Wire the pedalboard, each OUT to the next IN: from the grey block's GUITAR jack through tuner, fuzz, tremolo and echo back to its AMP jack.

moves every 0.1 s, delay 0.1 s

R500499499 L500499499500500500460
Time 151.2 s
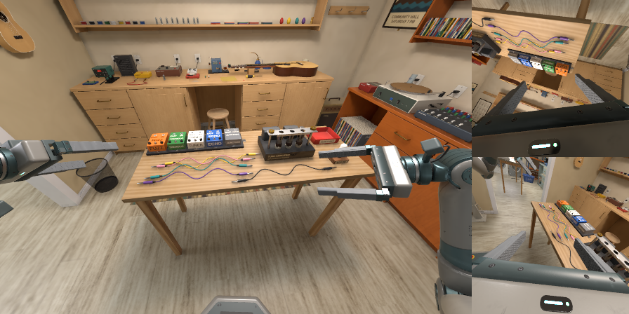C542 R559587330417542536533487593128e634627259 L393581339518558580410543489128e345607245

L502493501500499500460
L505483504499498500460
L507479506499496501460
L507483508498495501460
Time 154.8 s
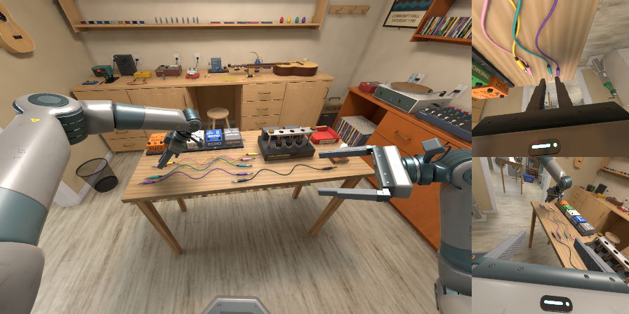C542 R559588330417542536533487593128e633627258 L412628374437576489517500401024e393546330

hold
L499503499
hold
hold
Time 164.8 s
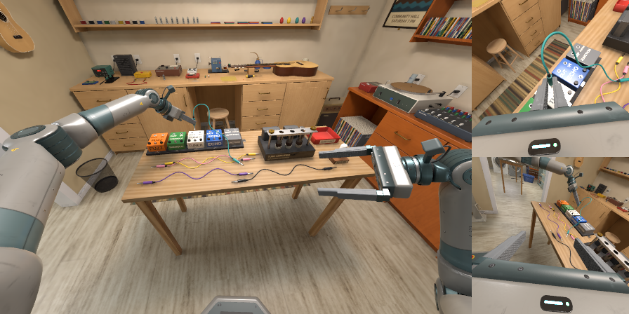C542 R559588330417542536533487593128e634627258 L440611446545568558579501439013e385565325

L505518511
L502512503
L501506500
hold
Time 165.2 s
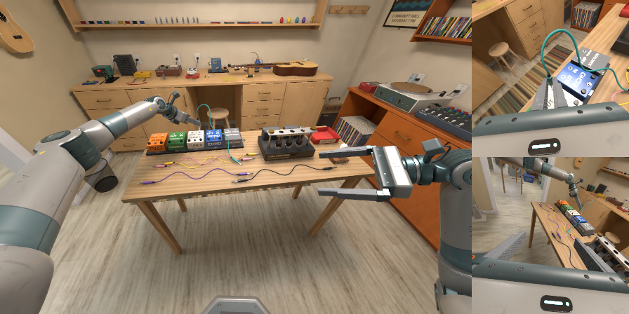C542 R559588330417542536533487593128e633627258 L442617450545566560580501440013e389568327

hold
hold
hold
L499499498
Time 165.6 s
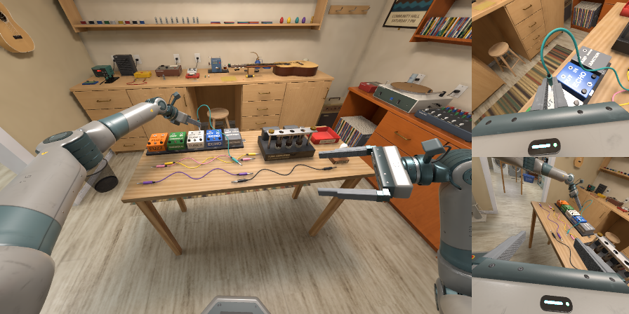C542 R559588330417542536533487593128e633627258 L442617450545566560580501440013e389569327

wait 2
L500501498501500498500
L499504497
L499508497501500498500
L499511498
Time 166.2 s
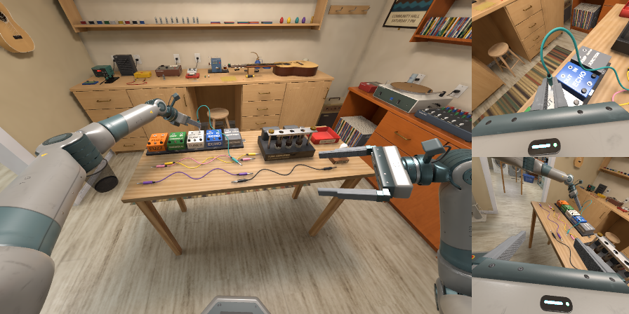C542 R559588330416542536533487593128e633627258 L442619450546564561580500440013e388570326

L500515499
L500517499
L500518498
L500518498
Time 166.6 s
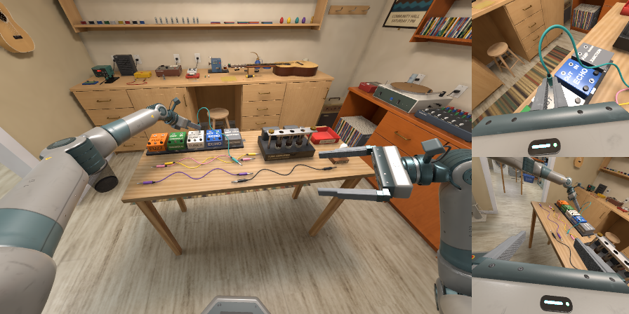C542 R559588330417542536533487593128e633627259 L442624450547563562580500440013e388574327

L500519498
L500520498
L500521499
L500515499
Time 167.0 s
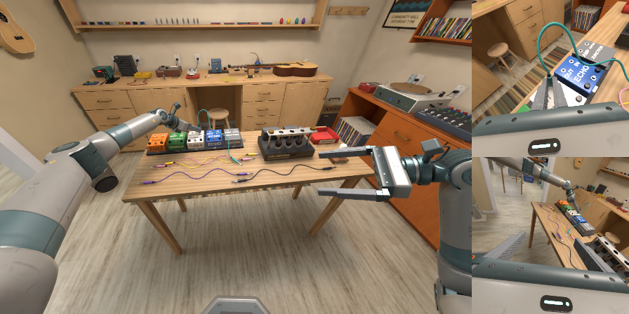C542 R559588330416542536533487593128e633627259 L442627451547562562580500440013e389576327

hold
L500512499
L500505499
L500498499
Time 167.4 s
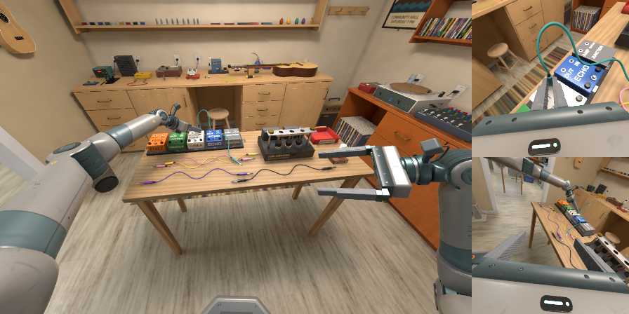C542 R559588330416542536533487593128e633627259 L442627451547562562580500440013e389577327

L500497498
hold
hold
hold
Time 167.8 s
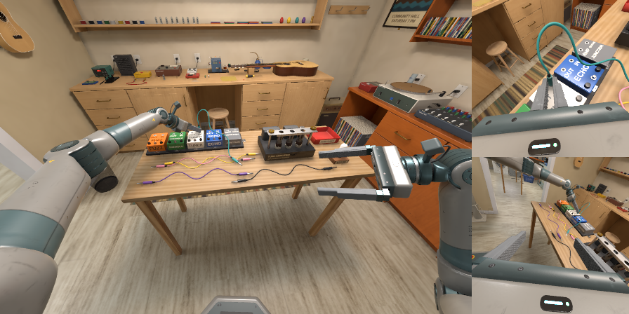C542 R559588330417542536533487593128e633627258 L442627450547564561580500440013e389575326

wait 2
L500498499500500500511
L499497497
L496490492500500499500
L492483483
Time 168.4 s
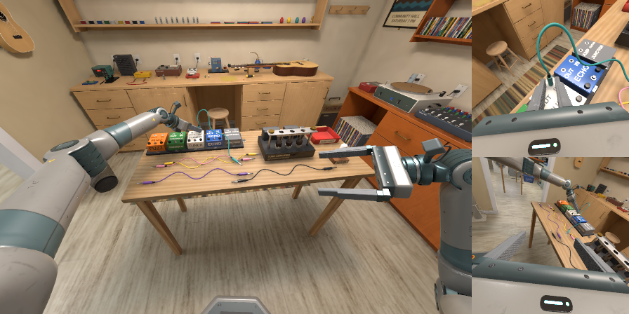C542 R559588330417542536533487593128e633627258 L442626450547564561580500440024e388575326

L493468473498500497500
L497458466495499494500
L506457469493500484500
L514464476493500473500
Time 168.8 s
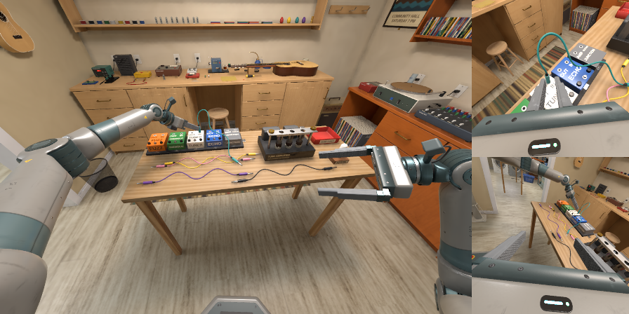C542 R559588330416542536533487593128e633627258 L441614440551563559580491441024e377569320

L520476485496498465500
L521484492500494462500
L524491493503487463500
L528494492504482467500e488529482
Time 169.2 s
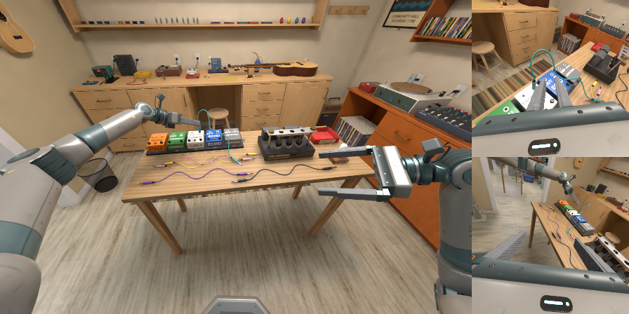C542 R559588330416542536533487593128e633627258 L447608436568542560574461444024e373580314

L528495490502483476500e490499493
L522497490501486485500e492472502
L515499492500489491500
L511502493499490494500
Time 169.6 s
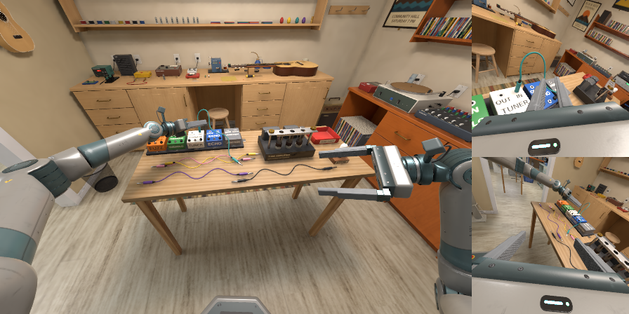C542 R559587330417542536533487593128e634627259 L456606434564523574570443457024e369574313

L510502494498491495500
L511502494498491495500
L511502493498490495500e512480512
L519503489496486495500
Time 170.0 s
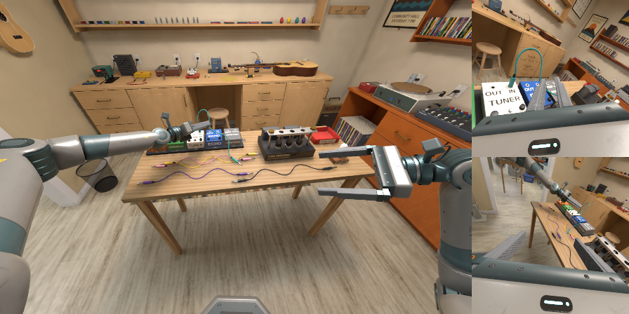C542 R559587330417542536533487593128e633627259 L460607432555519581570437467024e372563317

L528506485493480494500
Re499500502 L535509480489476495500e542471529
L537515476483475497500e548477529
L537517473478476498500e550481527
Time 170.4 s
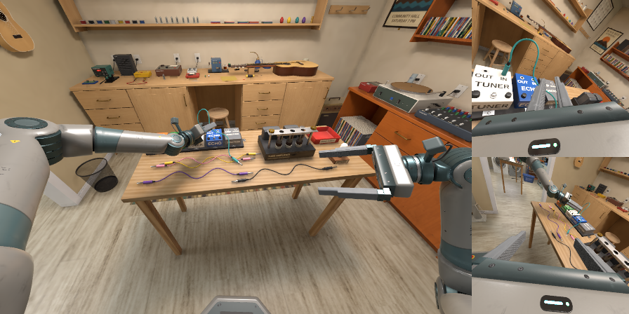C542 R559587330417542536533487593128e633627259 L471610426535526590571430493024e383553325

L535518472473479499500e550478524
L532518472468482500500e547481520
L528515474465487500500e538488515
L524514475462490499500e529500511
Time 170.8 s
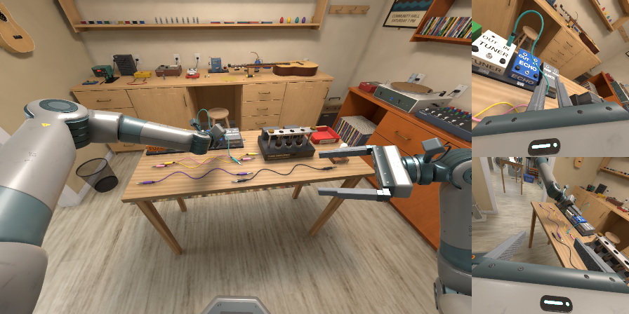C542 R559587330416542536533487593128e633627259 L482616419517552584568432528024e399547332

L519512477461493498500e524509509
L516511478460496497500e526508509
L512509480459499496500e530507510
L511506482459501495500
